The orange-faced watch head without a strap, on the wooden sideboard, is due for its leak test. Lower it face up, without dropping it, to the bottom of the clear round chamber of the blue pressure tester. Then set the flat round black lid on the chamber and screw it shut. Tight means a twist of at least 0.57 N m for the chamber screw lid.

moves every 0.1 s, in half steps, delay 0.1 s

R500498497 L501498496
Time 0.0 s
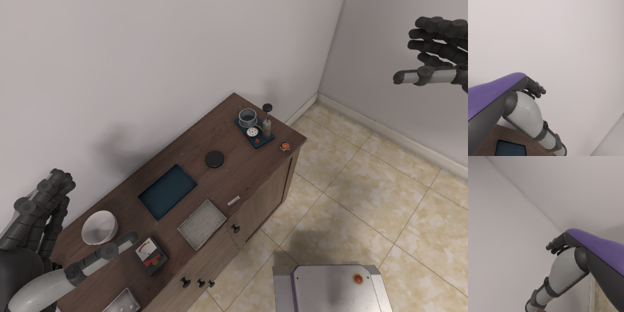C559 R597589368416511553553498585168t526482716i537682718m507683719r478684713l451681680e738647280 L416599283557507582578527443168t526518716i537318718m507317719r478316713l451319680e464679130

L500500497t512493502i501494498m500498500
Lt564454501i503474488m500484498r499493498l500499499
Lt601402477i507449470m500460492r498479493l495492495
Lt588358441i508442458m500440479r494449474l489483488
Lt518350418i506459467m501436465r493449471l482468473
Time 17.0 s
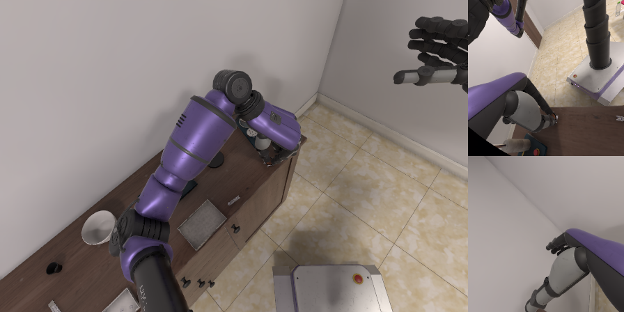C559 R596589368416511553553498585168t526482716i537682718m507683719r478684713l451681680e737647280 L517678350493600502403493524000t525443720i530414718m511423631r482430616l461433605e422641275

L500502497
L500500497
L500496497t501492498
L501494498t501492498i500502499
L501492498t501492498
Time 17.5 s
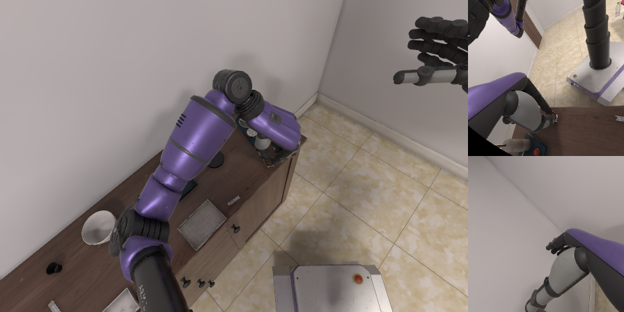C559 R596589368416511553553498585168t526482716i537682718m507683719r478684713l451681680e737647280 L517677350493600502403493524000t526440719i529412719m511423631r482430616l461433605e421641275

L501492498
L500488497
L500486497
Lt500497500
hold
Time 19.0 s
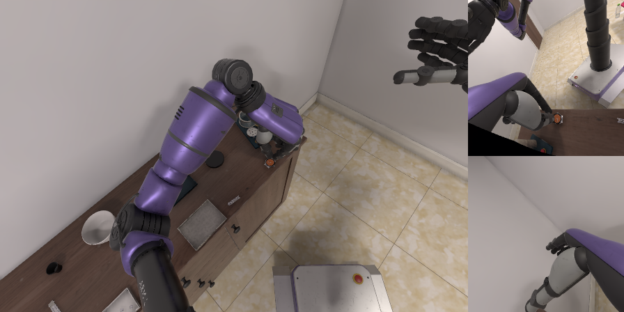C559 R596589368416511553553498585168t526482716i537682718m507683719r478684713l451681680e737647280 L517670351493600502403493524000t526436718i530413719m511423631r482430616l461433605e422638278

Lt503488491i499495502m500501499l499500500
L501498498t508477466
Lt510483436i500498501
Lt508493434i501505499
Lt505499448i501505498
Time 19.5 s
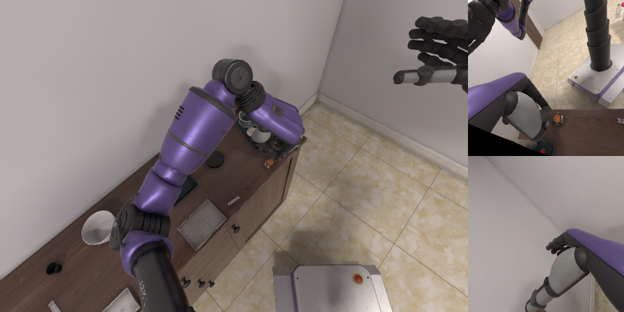C559 R596589368416511553553498585168t526482716i537682718m507683719r478684713l451681680e737647280 L518670351493600502403493524000t535419664i528404721m511424630r482430616l460433605e423638278

Lt501505481
Lt500503495i501506498
Lt500501497
Ll501499500
Lt501488508
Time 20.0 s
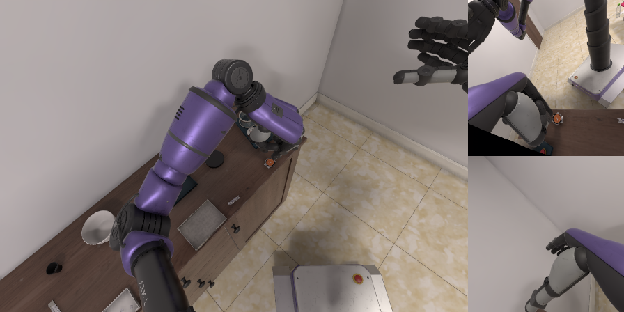C559 R596589368416511553553498585168t526482716i537682718m507683719r478684713l451681680e737647280 L518670351493600502403493524000t537424643i531418717m511424630r482430616l460433605e423638278

Lt501488508
Lt501488508
Lt500495510
Lt497509516
Lt497511516
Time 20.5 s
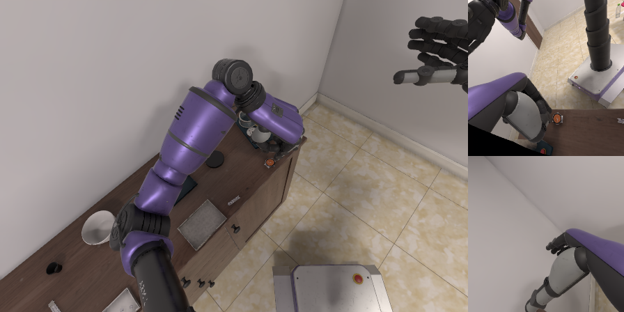C559 R596589368416511553553498585168t526482716i537682718m507683719r478684713l451681680e737647280 L518670351493600502403493524000t536420655i529408720m511424630r482430616l461432605e423638278

Lt497511516
Lt498508514
Lt498507513
Lt498508513
Lt498510512
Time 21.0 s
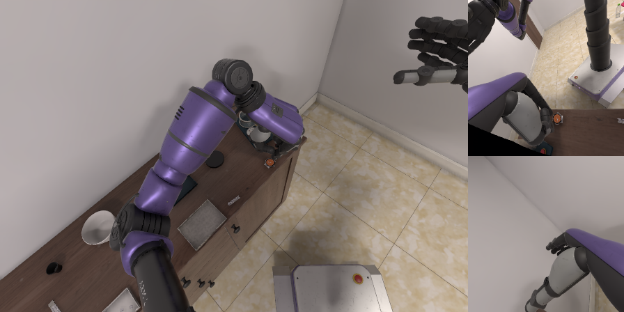C559 R596589368416511553553498585168t526482716i537682718m507683719r478684713l451681680e737647280 L518670351493600502403493524000t532437679i531419717m511424630r482430616l461432605e423638278

Lt497511512
Lt497512511
Lt497516510
Lt497519509
hold
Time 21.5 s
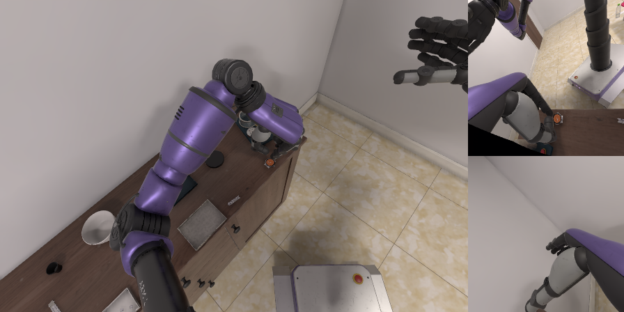C559 R596589368416511553553498585168t526482716i537682718m507683719r478684713l451681680e737647280 L518670351493600502403493524011t527459697i531420716m511424630r482430616l461432605e423638278

hold
Lt499503502
hold
Lt499502502
Lt499503504
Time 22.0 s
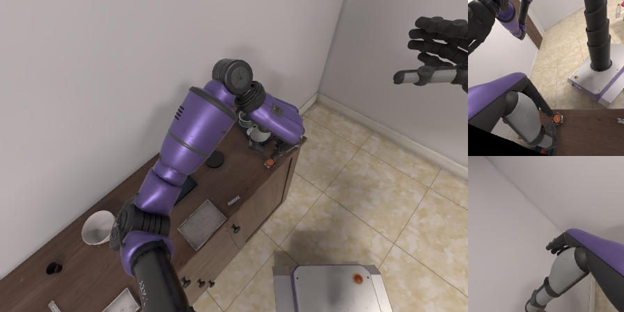C559 R596589368416511553553498585168t526482716i537682718m507683719r478684713l451681680e737647280 L518670351493600502403493524019t525467701i531420716m511424630r482430616l461432605e423638278

Lt499504505
Lt499504505
Lt499505505
Lt499506505
Lt499506505
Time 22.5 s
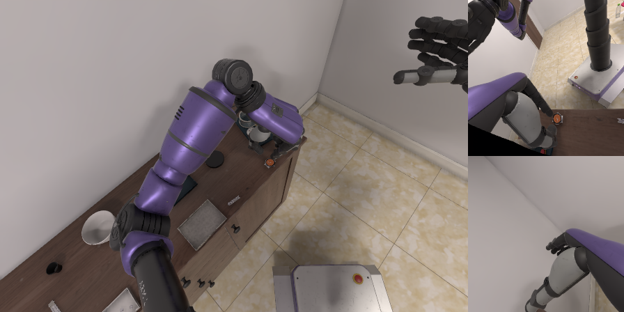C559 R596589368416511553553498585168t526482716i537682718m507683719r478684713l451681680e737647280 L518670351493600502403493524026t523475709i531420716m511424630r482430616l461432605e423638278

Lt503484502
Lt503478502
Lt503481502
Lt501493504
Lt500502504
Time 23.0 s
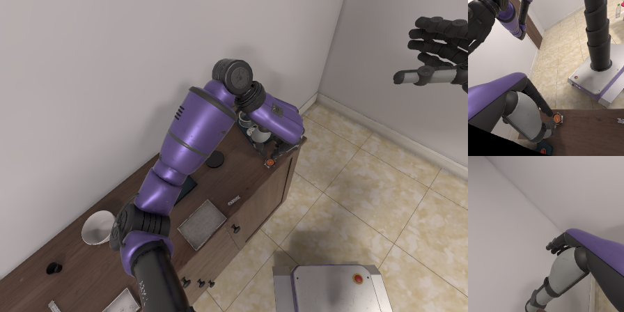C559 R596589368416511553553498585168t526482716i537682718m507683719r478684713l451681680e737647280 L518670351493600502403493524008t526456715i531420716m511424630r482430616l461432605e423638278

Lt499503503
hold
hold
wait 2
L506508492502500504500
L512520486503500507500
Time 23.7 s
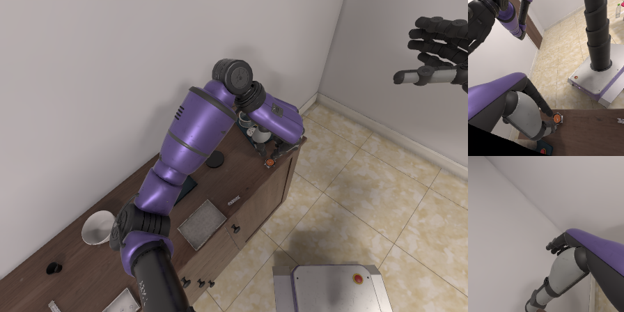C559 R596589368416511553553498585168t526482716i537682718m507683719r478684713l451681680e737647280 L518670351493600502403493524011t525460718i531420716m511424630r482430616l461432605e423638278

L513526485503500507500
L509524491501500506500
L505520493
L502518497
L501512498
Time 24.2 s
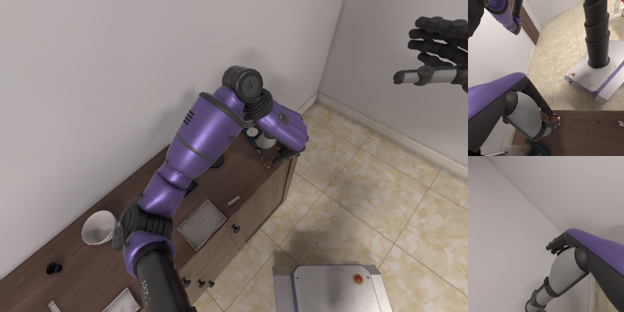C559 R597589368416511553553498585168t526482716i537682718m507683719r478684713l451681680e737647280 L520677349488599503404487524011t525460718i531420716m511424630r482430616l461432605e424640278

L500508497
hold
hold
hold
L498498499t500501501
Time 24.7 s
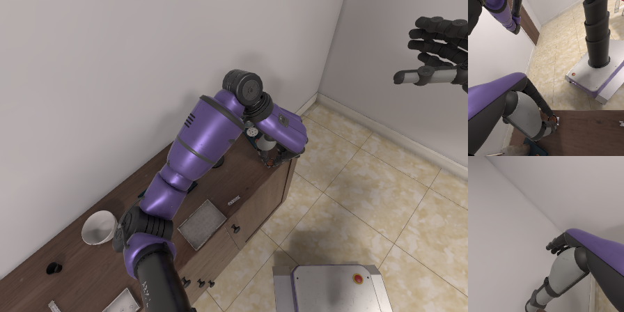C559 R596589368416511553553498585168t526482716i537682718m507683719r478684713l451681680e737647280 L520679349488599503404488524011t525460718i531421716m511424630r482430616l461432605e423641277

L498496499501500498500
hold
L500498497t500502500
hold
hold
Lt500495500
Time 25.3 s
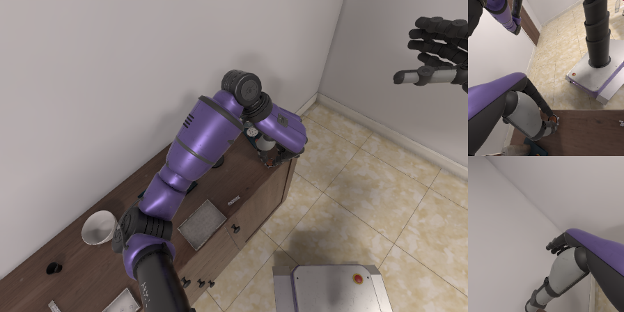C559 R596589368416511553553498585168t526482716i537682718m507683719r478684713l451681680e737647280 L519678349489599503404488524014t525462718i531421716m511424630r482430616l461432605e423641277

Lt499498501
Lt499498501
Lt499498501
hold
Lt499498501
Lt499498501
Lt498497501
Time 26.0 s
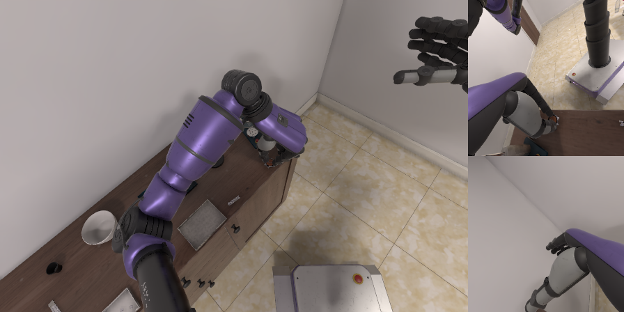C559 R596589368416511553553498585168t526482716i537682718m507683719r478684713l451681680e737647280 L519678349489599503404488524010t524458720i531421716m511424630r482430616l461432605e423641277

Lt499494500
Lt500489499
Lt500489498
Lt501488498
Lt502492499
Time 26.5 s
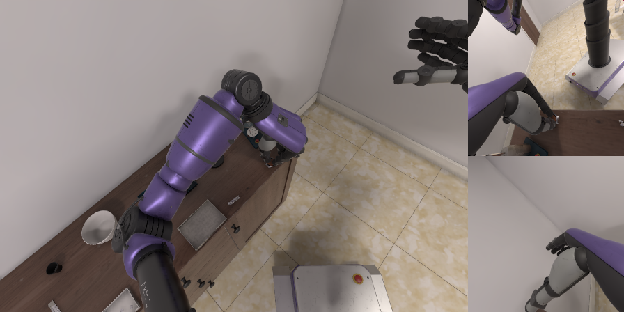C559 R596589368416511553553498585168t526482716i537682718m507683719r478684713l451681680e737647280 L519678349489599503404488524000t523448719i531421716m511424630r482430616l461432605e423641277

Lt503492499
Lt503492498
Lt503492498
L501500498498500499500t503492498
Lt502493499
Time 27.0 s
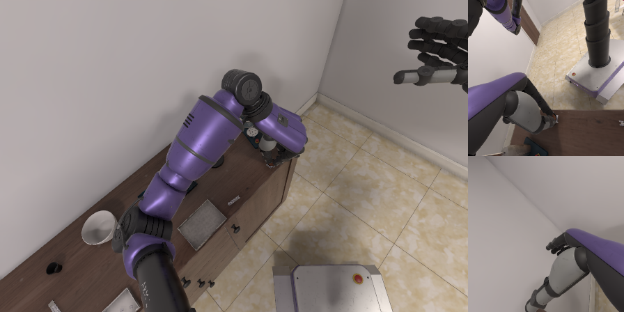C559 R596589368416511553553498585168t526482716i537682718m507683719r478684713l451681680e737647280 L519678349489599503404488524000t525445719i531418717m511424630r482430616l461432605e423641277

Lt501495499
hold
L500500497
hold
L500498497
hold
L500496497
L500494497
L501490498
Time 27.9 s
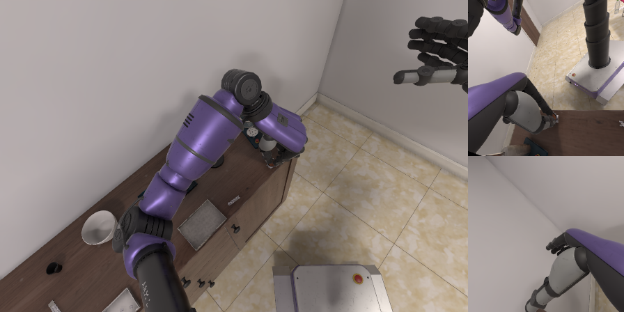C559 R596589368416511553553498585168t526482716i537682718m507683719r478684713l451681680e737647280 L519678349489599502404489524000t525445719i531418717m511424630r482430616l461432605e423641277

L500488500i500501500
L500486500
L500490497
Li501503499
hold
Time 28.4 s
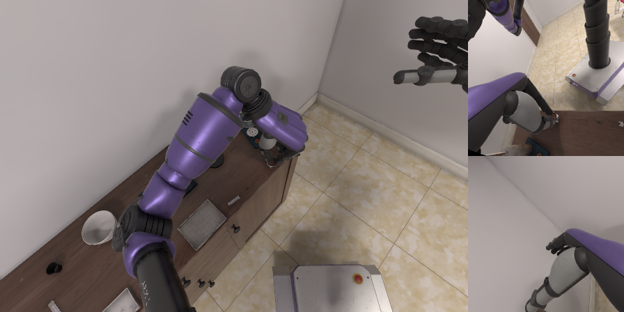C559 R596589368416511553553498585168t526482716i537682718m507683719r478684713l451681680e737647280 L519676349489599503404489524000t525444719i530416718m511424630r482430616l461432605e423640278

hold
L501488498
L501476498
L501464498
L498458499
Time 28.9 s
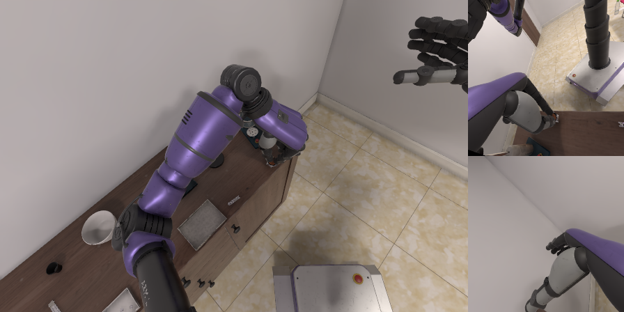C559 R596589368416511553553498585168t526482716i537682718m507683719r478684713l451681680e737647280 L520673349489599503404489524000t525444719i531416718m511424630r482430616l461432605e423638279

L493452500
L483448500500498500500
L465452505500494500500
L448466507500492500500
L436482511498492499500
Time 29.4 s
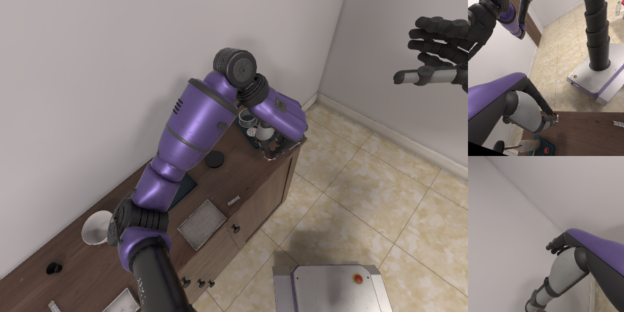C559 R597589368416511553553498585168t526482716i537682718m507683719r478684713l451681680e738647280 L514661350489599503403489521000t525444719i531416718m511424630r482430616l461432605e420633279

L431494510498492499500
L430498512499490502500
L431500510499490502500
L433498512499492502500
L430500512500492503500
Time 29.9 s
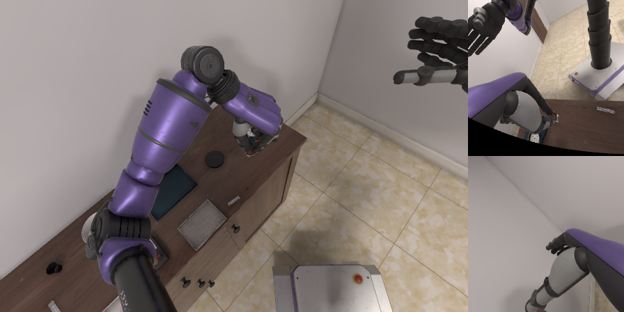C559 R597589368416511553553498585168t526482716i537682718m507683719r478684713l451681680e738647280 L496659353490600501401490513000t525444719i531416718m511424630r482430616l461432605e411630272

L433498512500490503500
L433498512500490503500
L434498517500490503500
L438500525500488503500
L447498536500486503500
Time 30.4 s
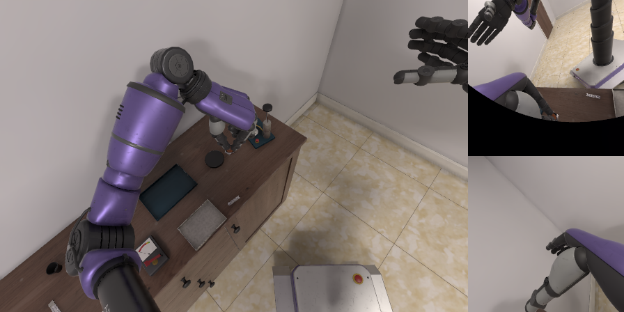C559 R596589368416511553553498585168t526482716i537682718m507683719r478684713l451681680e738647280 L478659358490599501401490505000t525444719i531416718m511424630r482430616l461432605e404627266

L461498548500486503500
L486496558500486503500
L509498563502486504500
L528496561504488505500
L538496557505490503500
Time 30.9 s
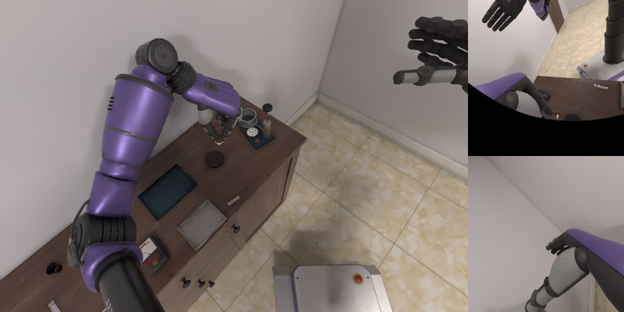C559 R596589368416511553554498584168t526482716i537682718m507683719r478684713l451681680e737647280 L473660372490599497401490492000t525444719i531416718m511424630r482430616l461432605e410625274

L548496553506492502500
L549496552506492502500
L549496552506492502500
L547496548506492502500
L545496544506494502500
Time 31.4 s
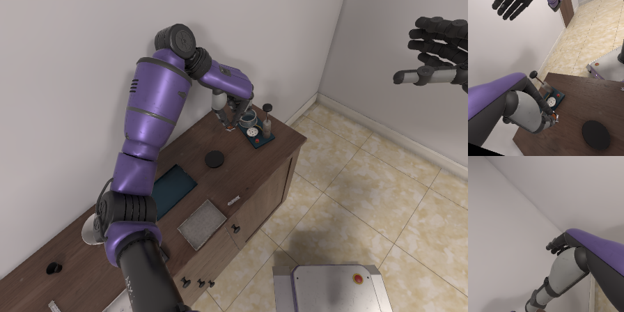C559 R596589368416511553554498584168t526481716i537682718m507683719r478684713l451681680e737647280 L484660387490599496402489484000t525444719i531416718m511424630r482430616l461432605e422624286

L543496540506494502500
L540496538506494499500
L535496534506494499500
L531496529e537488531
L529496525504496501500
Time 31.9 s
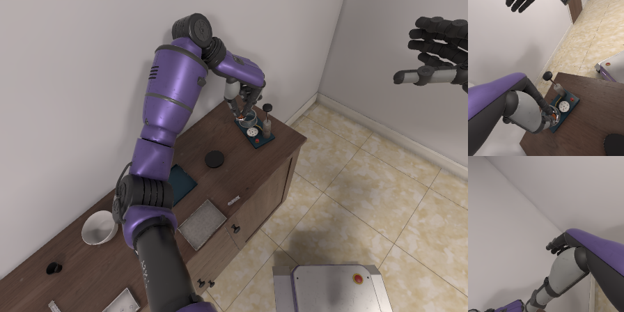C559 R596589368416511553553498584168t526482716i537682718m507683719r478684713l451681680e737647280 L493660398489599495403488479000t525444719i531416718m511424630r482430616l461432605e430622294

L525496520
L521500515506498499500
L513506509506498499500
L507508505
hold
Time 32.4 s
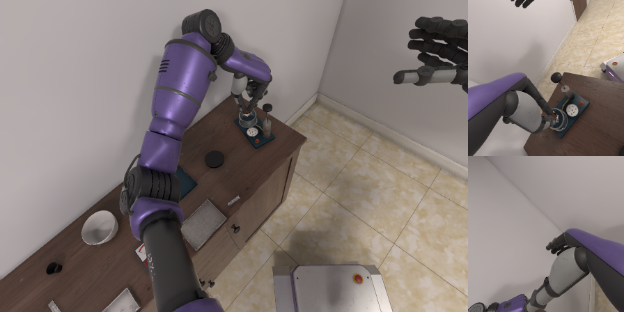C559 R596589368416511553553498585168t526482716i537682718m507683719r478684713l451681680e737647280 L498661402489599497404488476000t525444719i531416718m511424630r482430616l461432605e433621296

L501500498
hold
hold
L502510497
L502524497
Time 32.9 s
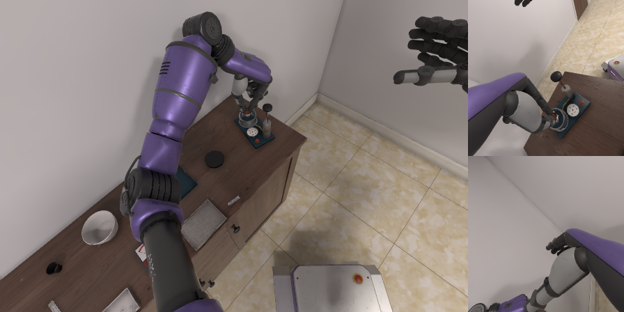C559 R596589368416511553553498585168t526482716i537682718m507683719r478684713l451681680e737647280 L498662403489599498404489476000t525444719i531416718m511424630r482430616l461432605e433622296

L500534497
L498534499
L501528498
L502524497
L500518497
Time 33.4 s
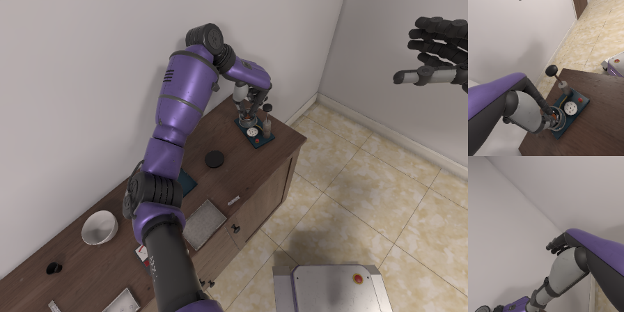C559 R596589368416511553553498585168t526482716i537682718m507683719r478684713l451681680e737647280 L498670403489599497403489476000t525444719i531416718m511424630r482430616l461432605e434626294

L500512497
L501508498
L504510498
L503514500t500497499i500501500
L501516498
